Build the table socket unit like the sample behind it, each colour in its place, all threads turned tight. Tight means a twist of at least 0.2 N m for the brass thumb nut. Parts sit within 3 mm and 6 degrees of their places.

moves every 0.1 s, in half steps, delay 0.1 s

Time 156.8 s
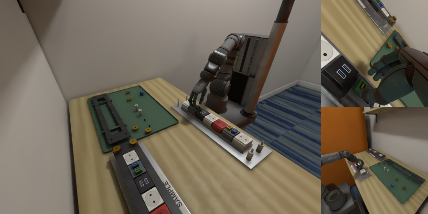C534 R545594398498600500417499445027t513520605i518559606m504559606e611545480

R367484505500514498500
R353492507500514498500
R347498508500514500500
R345500508500514500500
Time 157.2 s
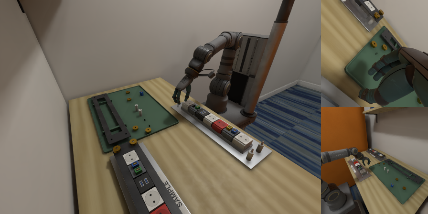C534 R525591399500600500413500450028t513519605i518560606m504560606e603541472

R345500508500514500500
R345500508500514500500
R345502508500514502500
R349502508500514502500
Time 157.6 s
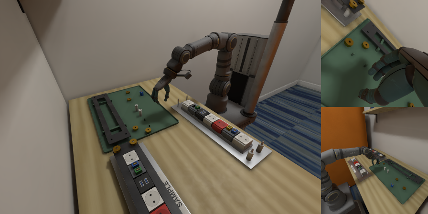C534 R501591400501600500410501457028t513519605i518560606m504560606e589540459

R365508507500512502500
R387512505500510500500
R425512503
hold
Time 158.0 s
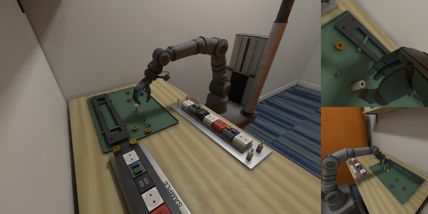C534 R480592401501600501407501463028t513519605i518560606m504560606e575544449

R484502501498502502500
hold
hold
hold
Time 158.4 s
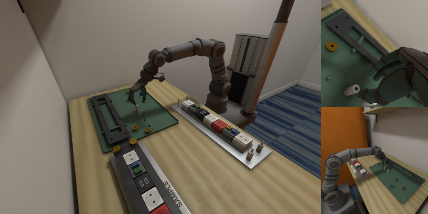C534 R477593401500600500407500464028t513519605i518560606m504560606e571546447

R500518502
R498536502
R498552502
R498556500
R500550500
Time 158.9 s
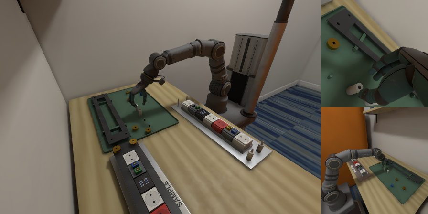C534 R477597402500600500407500464028t513519605i518560606m504560606e571546447

R500542500t500505500i500496500m500496500
R500528502t500507500i500494500m500494500
R500520502i500494500m500494500
Rt500506500i500494500m500494500
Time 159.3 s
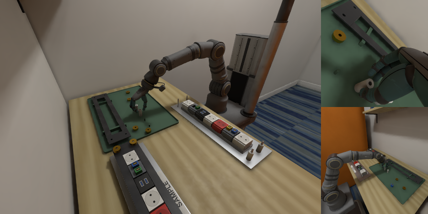C534 R477604402500600500407500464021t513523605i518557606m504557606e570546446

Rt500505500i500494500m500494500
Rt500505500i500494500m500494500
Rt500501499i500493499m500498499
Rt500504499i499497499m500498499
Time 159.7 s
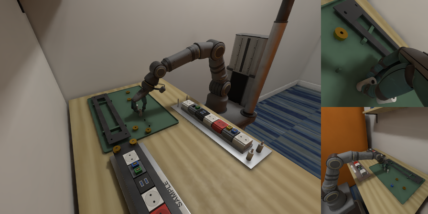C534 R477605402500600500407500464010t513528605i518550606m504550606e570546446

Rt500509497i499496498m500497498
Rt501511497
Rt501510497i500496498
R498494500t501508497i500495498
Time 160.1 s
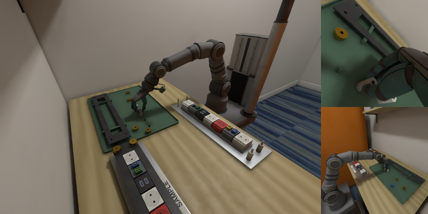C534 R477606402500600500407500464009t513529605i518549606m503550606e570546446

R500470500
R502444502500496500500
R522422508500484500500
R543414517498470500500
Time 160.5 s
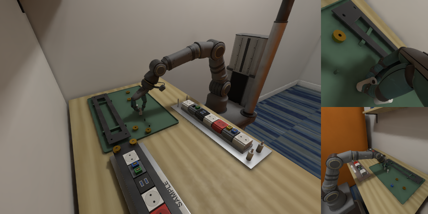C534 R477602402500600500407500463008t513529604i518549605m503550606e571546447

R571426524498458500500
R593446533500454500500
R608468536500452500500t501509498
R614482539500450500500t501510497i499494498m500496498
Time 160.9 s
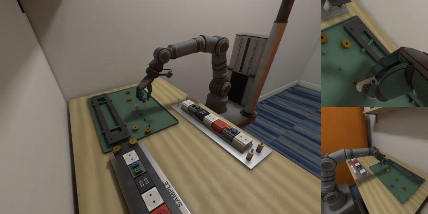C534 R486590405499600500415499447008t513529604i518549605m503550606e578542454

R617492541500450498500t501511497i499493498
R617496541500450498500
R617500541502450498500
R614500539502450498500
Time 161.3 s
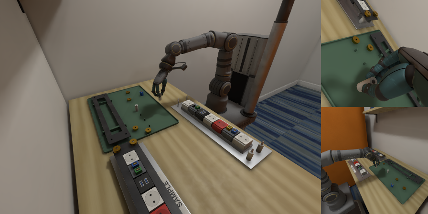C534 R504588411499600500433499426008t513529604i518549605m503550605e592540463

R606506537502454498500
R591510531500460498500
R563510522500472498500
hold
